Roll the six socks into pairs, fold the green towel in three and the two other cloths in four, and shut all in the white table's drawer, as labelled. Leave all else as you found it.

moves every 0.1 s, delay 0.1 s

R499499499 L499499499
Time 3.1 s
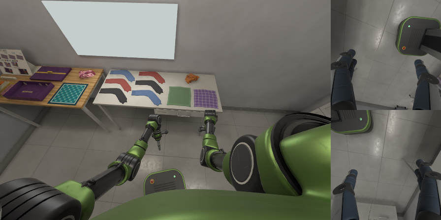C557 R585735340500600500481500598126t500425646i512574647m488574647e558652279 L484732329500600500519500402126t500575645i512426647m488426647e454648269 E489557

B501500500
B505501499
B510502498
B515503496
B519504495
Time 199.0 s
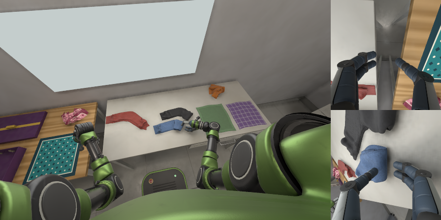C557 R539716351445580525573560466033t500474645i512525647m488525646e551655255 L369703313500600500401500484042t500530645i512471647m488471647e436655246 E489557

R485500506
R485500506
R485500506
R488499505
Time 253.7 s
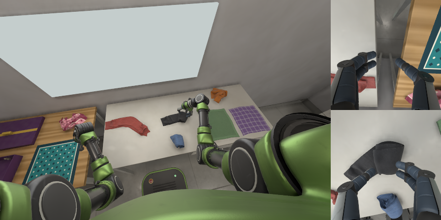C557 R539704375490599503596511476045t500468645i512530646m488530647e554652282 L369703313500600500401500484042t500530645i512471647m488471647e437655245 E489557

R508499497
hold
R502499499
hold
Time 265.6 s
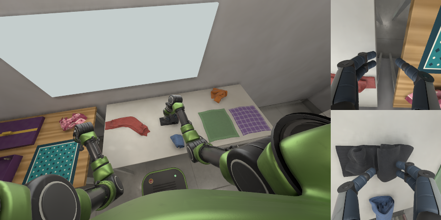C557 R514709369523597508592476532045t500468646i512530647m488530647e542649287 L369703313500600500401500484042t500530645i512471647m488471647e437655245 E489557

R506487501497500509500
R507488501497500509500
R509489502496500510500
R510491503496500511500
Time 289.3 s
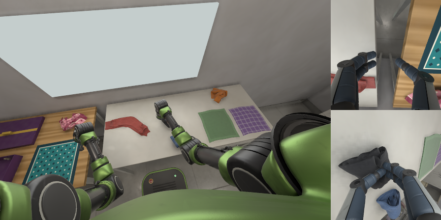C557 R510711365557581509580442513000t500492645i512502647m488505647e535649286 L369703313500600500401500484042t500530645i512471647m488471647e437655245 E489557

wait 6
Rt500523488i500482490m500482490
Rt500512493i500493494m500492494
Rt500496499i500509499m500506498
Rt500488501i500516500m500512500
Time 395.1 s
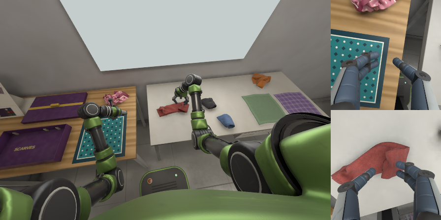C557 R530677384506600500599494491045t500469646i512530647m488531647e549644300 L423663348492592538598500520030t500524645i512477646m488477647e437653253 E489557

R514498498501500510500
R515498498501500509500
R514499498501500508500
R514499498500500506500
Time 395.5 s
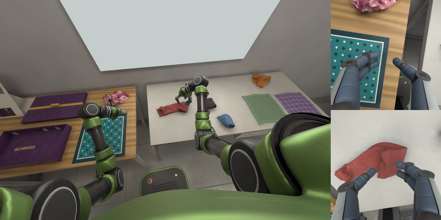C557 R534676384495600501599505491045t500469646i512530647m488531647e552645299 L423663348492592538598500520030t500524645i512477646m488477647e437653253 E489557

R514499498500500505500
R514499497500500505500
R514499497
R514499498501500504500
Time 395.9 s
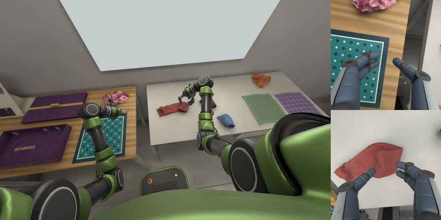C557 R539676383488599501599512491045t500469646i512530647m488531647e556645298 L423663348492592538598500520030t500524645i512477646m488477647e437653253 E489557

R514499498
R512499498500500502500
R509499498
R505499499500500501500
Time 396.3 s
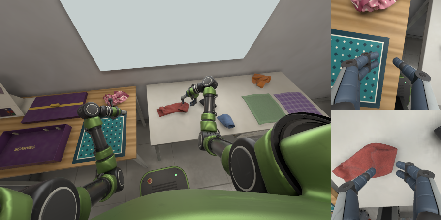C557 R543676383486599501599515491045t500469646i512530647m488531647e557645298 L423663348492592538598500520030t500524645i512477646m488477647e437653253 E489557

hold
hold
hold
R504500498500502502500t500502500i500499500m500499500
R508501497501503505500t500508498i500494499m500494499
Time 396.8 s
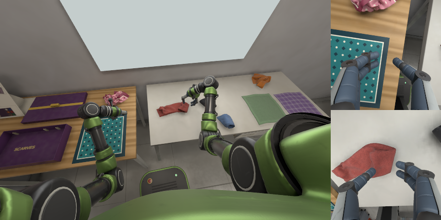C557 R544676383485599501598515491045t500469646i512530647m488531647e558645298 L423663348492592538598500520030t500524645i512477646m488477647e437653253 E489557

R513502495501505509500t500504500i500496500m500496500
R515504494502506512500t500508498i500494498m500493498
R517506494502507514500t500515496i500488497m500488497
R517507494503508515500t500499500i500500501m500500501
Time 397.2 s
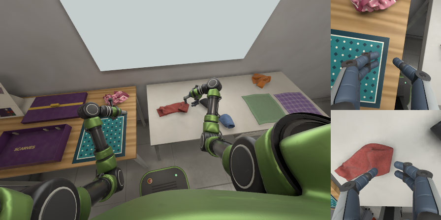C557 R547677382477597503596523486035t500474645i512526646m488526646e560646295 L423663348492592538598500520030t500524645i512477646m488477647e437653253 E489557

R516508495503508516500i500503501m500503501
R514511495504508517500
R511513495504506517500t500496501
R508515497504504516500
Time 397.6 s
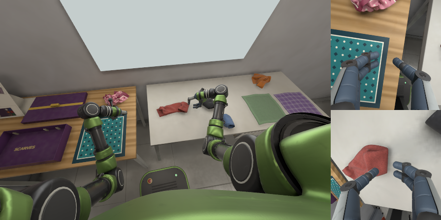C557 R552679381461591509589541479033t500475645i512525646m488525646e563648291 L423663348492592538598500520030t500524645i512477646m488477647e437653253 E489557

R503516498504502514500
R498517499503501512500
R493515500503501509500
R490512501502500506500
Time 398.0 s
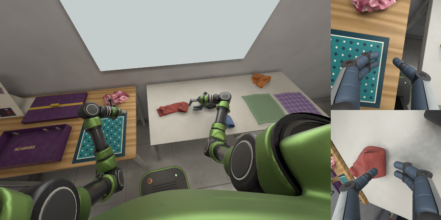C557 R553685380446583515580556478035t500473645i512526646m488526646e565649288 L423663348492592538598500520030t500524645i512477646m488477647e437653253 E489557

R487508502
R484504504
R483501504
R482500504
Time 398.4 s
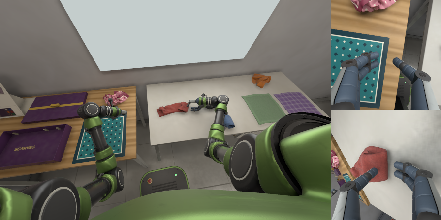C557 R549688381441579516577561479035t500473645i512526646m488526646e564649288 L423663348492592538598500520030t500524645i512477646m488477647e437653253 E489557

R483499503
R483499503
R486499503
R490499502
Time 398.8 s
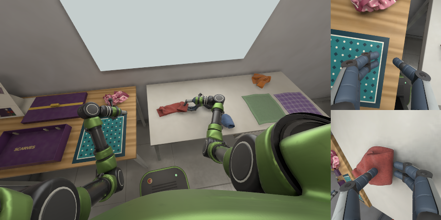C557 R544688383442580516577561479035t500473645i512526646m488526646e562649288 L423663348492592538598500520030t500524645i512477646m488477647e437653253 E489557

R494499501
hold
hold
hold
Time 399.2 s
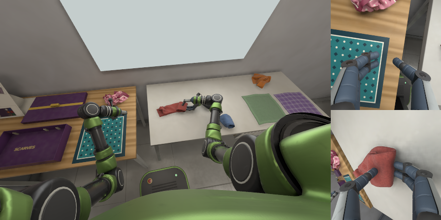C557 R541688384442580516577561479035t500473645i512526646m488526646e562649289 L423663348492592538598500520030t500524645i512477646m488477647e437653253 E489557

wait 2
R499499500t500504500i500496500m500495500
R497499500
R497500500t500504500i500496500
R498501499t500504500i500496500m500495500
R499502499t500504500i500496500m500495500
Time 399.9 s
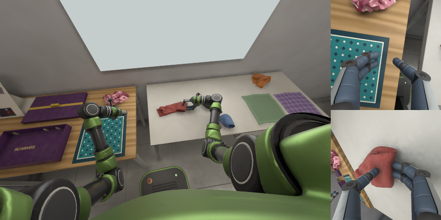C557 R540688384442580516577561479027t500477645i512522646m488521646e561649289 L423663348492592538598500520030t500524645i512477646m488477647e437653253 E489557

R500503499t500504500i500496500
R500504499t500504500i500496500m500495500
R500504499t500504500i500496500m500495500
Rt500504500i500496500
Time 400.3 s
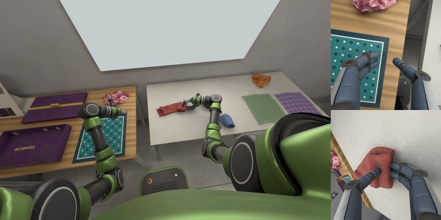C557 R540690384441580516577561479018t500482645i512518646m488516646e561649289 L423663348492592538598500520030t500524645i512477646m488477647e437653253 E489557

Rt500504500i500496500m500495500
Rt500505500i500496500m500495500
Rt500505500i500496500m500495500
Rt500505500i500495500m500495500
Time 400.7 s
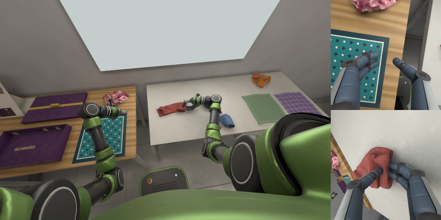C557 R540690384442580516577561479009t500486646i512514646m488511647e561649289 L423663348492592538598500520030t500524645i512477646m488477647e437653253 E489557

Rt500506500i500495500m500494500
Rt500507500i500495500m500494500
Rt500502499i500494500m500493499
Ri500493499m500491498
Ri500492499m500495498
R500496498499499498500i500492498
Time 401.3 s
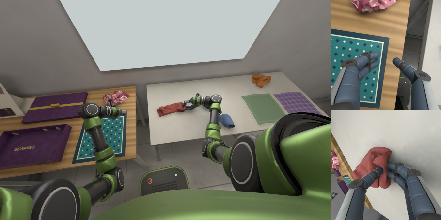C557 R540690384442580516577561479006t500485647i512509648m488507648e561649289 L423663348492592538598500520030t500524645i512477646m488477647e437653253 E489557

R500493497499497495500i500492499
R499488496498495492500t500509496i500494497m500493497
R499485495498493489500t500519491i500487493m500485493
R498482495497492487500t500527486i500481489m500478489
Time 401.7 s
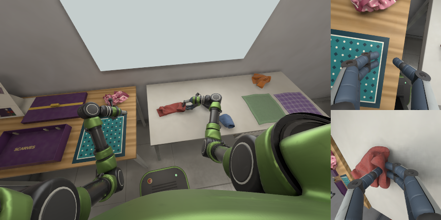C557 R540689383445582514580557480005t500485647i512506648m488507648e561649289 L423663348492592538598500520030t500524645i512477646m488477647e437653253 E489557

R498482496497491485500t500529485i500479489m500477488
R497483497497491483500t500528485
R496485498498491482500
R493486500498491481500
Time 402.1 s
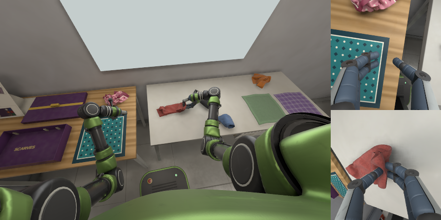C557 R540683382458590506589543487003t500486646i512506647m488506647e560648292 L423663348492592538598500520030t500524645i512477646m488477647e437653253 E489557

R491488501498491481500i500479489
R487490503499492481500
R485491504499493481500
R483493504500493481500
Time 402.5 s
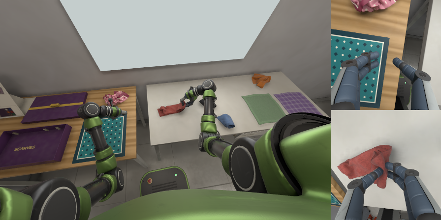C557 R538680382478598501597522496002t500487646i512506647m488506648e557646297 L423663348492592538598500520030t500524645i512477646m488477647e437653253 E489557

R483493504500493482500
R482495503501493481500
R482496501501493481500
R482498499502493480500
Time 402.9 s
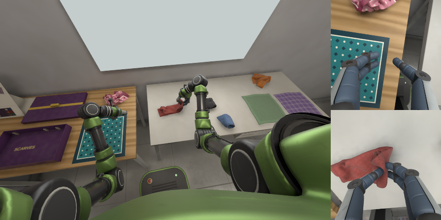C557 R533678384499600500600501504002t500487645i512506647m488507648e552644301 L423663348492592538598500520030t500524645i512477646m488477647e437653253 E489557

R483500496502493480500
R483502495502493480500
R483504494503493481500
R483505494503492481500
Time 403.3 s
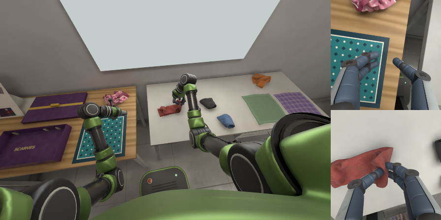C557 R528678383522598503597478511002t500488645i512506647m488507648e545643302 L423663348492592538598500520030t500524645i512477646m488477647e437653253 E489557

R483507493503492482500
R484508493503492483500
R485509494503493485500
R487511494504493486500
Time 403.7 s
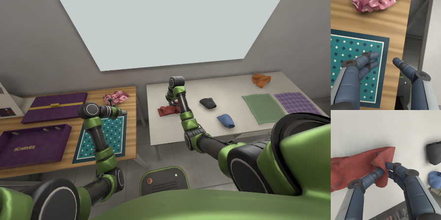C557 R523680382542591509589458519001t500488645i512506647m488507648e539643300 L423663348492592538598500520030t500524645i512477646m488477647e437653253 E489557

R488511495504494488500
R491510496503495491500
R493507497502497494500
R497504498501498497500
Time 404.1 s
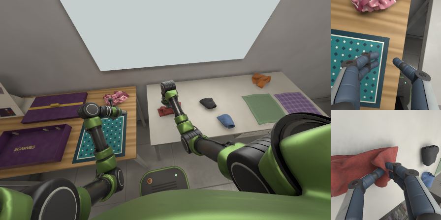C557 R519684381553583515580444523001t500488645i512506647m488507648e535644297 L423663348492592538598500520030t500524645i512477646m488477647e437653253 E489557

hold
R500500499
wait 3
Rt500522489i500482490m500479489
Rt500511495i500494495m500492494
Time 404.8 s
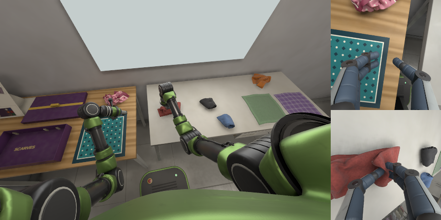C557 R518685380555582517578442523001t500488645i512506647m488507648e534644297 L423663348492592538598500520030t500524645i512477646m488477647e437653253 E489557

Rt500497500i500507499m500506498
Rt500492500i500512499m500511498
Rt500490501i500512500m500511499
Rt500491501i500510500m500510500
Rt500497500i500503500m500504500
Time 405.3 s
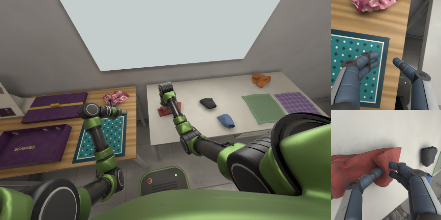C557 R518685380555582517578442524017t500482645i512516646m488516646e534644297 L423663348492592538598500520030t500524645i512477646m488477647e437653253 E489557

Rm500500501
Rt500503499i500497499m500498499
Rt500508497i500494498m500494498
Rt500501500i500498500m500498500
Rt500504499i500496499m500496499
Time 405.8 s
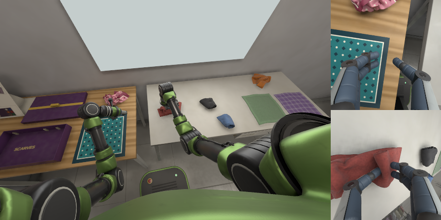C557 R518685380555582517578442524017t500483644i512517645m488517645e534644297 L423663348492592538598500520030t500524645i512477646m488477647e437653253 E489557

Rt500507498i500494498m500493498
Rt500506498i500495498m500494498
Rt500503500i500498500m500497500
Rt500499501m500500501
Rt500498501i500501501m500501501
Rt500498501
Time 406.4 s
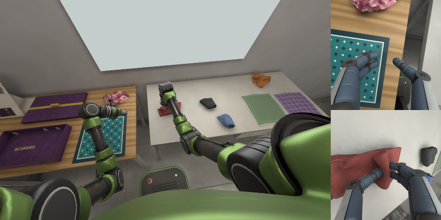C557 R518685380555582517578442524012t500485644i512514646m488514646e534644297 L423663348492592538598500520030t500524645i512477646m488477647e437653253 E489557

Rt500498501i500501501m500501501
hold
Rt500499501
R499500499499500502500t500497500i500503500m500503500
R498500498498500505500t500491501i500509501m500510501
R496500498497500510500t500486500i500514500m500515500
R495500497496500513500t500487500i500513500m500513500
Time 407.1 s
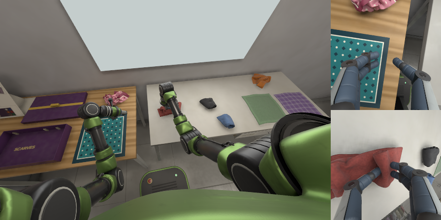C557 R517685380553583516580445524024t500479645i512520647m488519647e535644297 L423663348492592538598500520030t500524645i512477646m488477647e437653253 E489557

R494500497496500515500t500492500
R495500497495500516500m500504500
R495498498496500515500
R497494498496500514500
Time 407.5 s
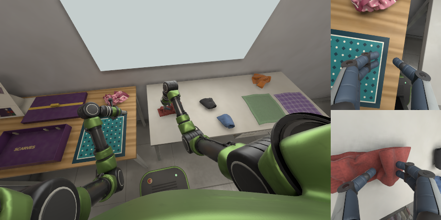C557 R515685379538592512588460527044t500469645i512530646m488530647e537644297 L423663348492592538598500520030t500524645i512477646m488477647e437653253 E489557

R498491499497500511500
R500488499497500509500
R501487499497501508500
R502486500497502509500
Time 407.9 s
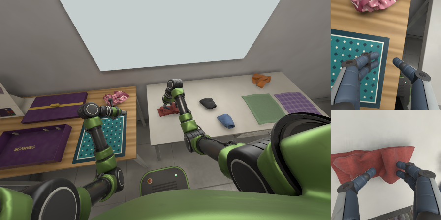C557 R514682379525597508592474528045t500469645i512531646m488530647e539644299 L423663348492592538598500520030t500524645i512477646m488477647e437653253 E489557

R504486500497503509500
R505487501498505510500
R507488501498506510500
R508489501498508510500
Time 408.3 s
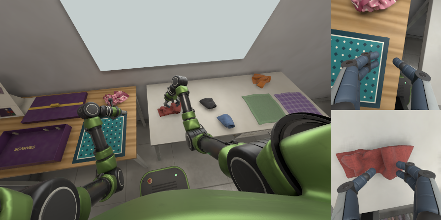C557 R515678379514599504596485524045t500469645i512531646m488530647e542644300 L423663348492592538598500520030t500524645i512477646m488477647e437653253 E489557

R510491502497508511500
R511493502498508511500
R513496503498507511500
R514498503499507509500
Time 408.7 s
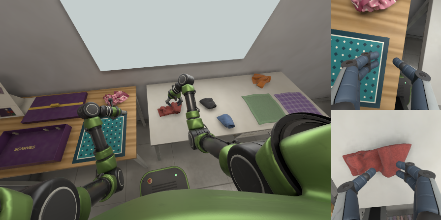C557 R517676380504600501599496516045t500469645i512531646m488530647e545644301 L423663348492592538598500520030t500524645i512477646m488477647e437653253 E489557

R514499503499506508500
R513500503499505507500
R513500503499504507500
R513500503500503506500
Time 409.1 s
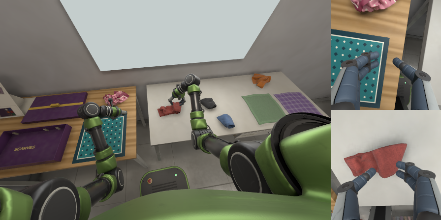C557 R522676381493600499599507509045t500469645i512531646m488530647e549644300 L423663348492592538598500520030t500524645i512477646m488477647e437653253 E489557

R513499503500503505500
R513499503500503504500
R513499503500502504500
R513499503500502503500
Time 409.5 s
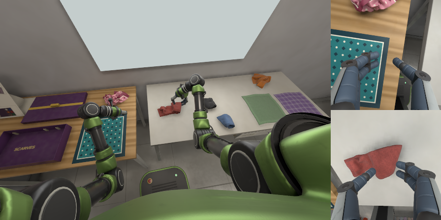C557 R526676383488599499599512506045t500469645i512531646m488530647e551644300 L423663348492592538598500520030t500524645i512477646m488477647e437653253 E489557

R513500503
R513499502500501502500
R510499502
R508499501
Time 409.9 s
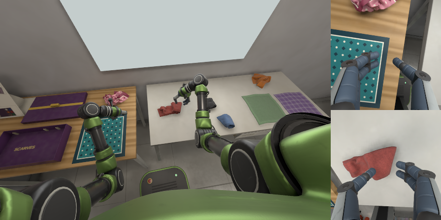C557 R530676384485599499599515505045t500469645i512531646m488530647e553644301 L423663348492592538598500520030t500524645i512477646m488477647e437653253 E489557

R505500501
hold
hold
R500499499
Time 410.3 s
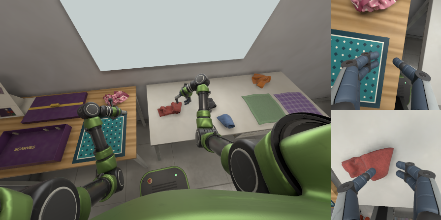C557 R531676384485599499599515505045t500469645i512531646m488530647e554644301 L423663348492592538598500520030t500524645i512477646m488477647e437653253 E489557

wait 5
R500499498
hold
hold
hold
R503500498500501503500
R506501497500502507500i500499500
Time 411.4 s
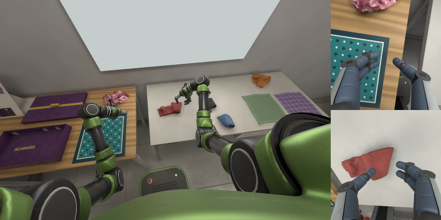C557 R531676384485599499599515505045t500469645i512531646m488530647e554644301 L423663348492592538598500520030t500524645i512477646m488477647e437653253 E489557

R511503495499503512500
R514505494499503515500
R515507493500504518500
R515509492500504519500
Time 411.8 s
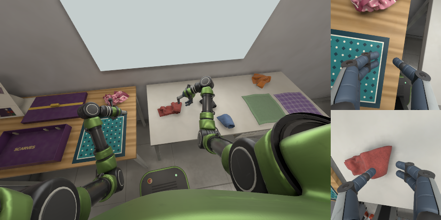C557 R535677383470595500595530501044t500469645i512530646m488530647e557645299 L423663348492592538598500520030t500524645i512477646m488477647e437653253 E489557

R513512492500504519500
R510513494501503519500
R505515496501502517500
R501516497501501515500
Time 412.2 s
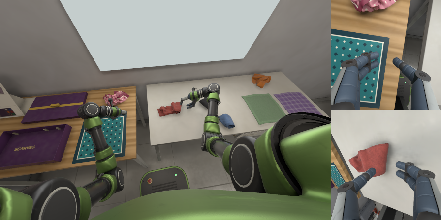C557 R538681381452588501588548498044t500469645i512530646m488530647e560646296 L423663348492592538598500520030t500524645i512477646m488477647e437653253 E489557

R497516498500500511500
R494515499500500508500
R490511499500500505500
R487507499
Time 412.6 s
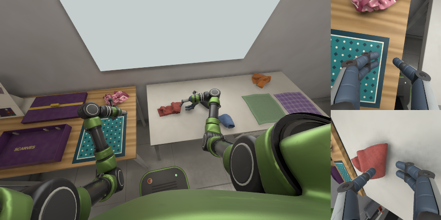C557 R537686381441581502581559498044t500469645i512530646m488530647e562646296 L423663348492592538598500520030t500524645i512477646m488477647e437653253 E489557

R484503499
R483501500
R483500500
R483500499
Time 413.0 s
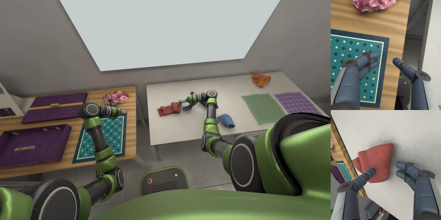C557 R532687381440580502580560498044t500469645i512530646m488530647e561646295 L423663348492592538598500520030t500524645i512477646m488477647e437653253 E489557

R483499499
R484499499
R486499500
R489499500
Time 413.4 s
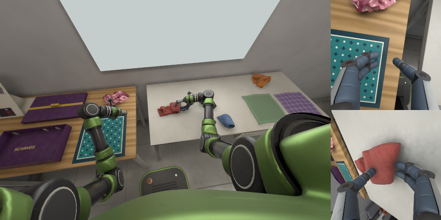C557 R526687381440580502580560498044t500469645i512530646m488530647e558647295 L423663348492592538598500520030t500524645i512477646m488477647e437653253 E489557

hold
hold
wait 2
R498499499t500505500i500495500m500495500
R497499499
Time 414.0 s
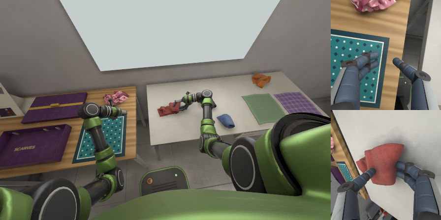C557 R524687381440580502580560498044t500469645i512530646m488530647e558647294 L423663348492592538598500520030t500524645i512477646m488477647e437653253 E489557

R497500499t500505500m500495500
R498501499t500505500i500495500m500495500
R500503499t500505500i500495500m500495500
R500504499t500505500m500495500
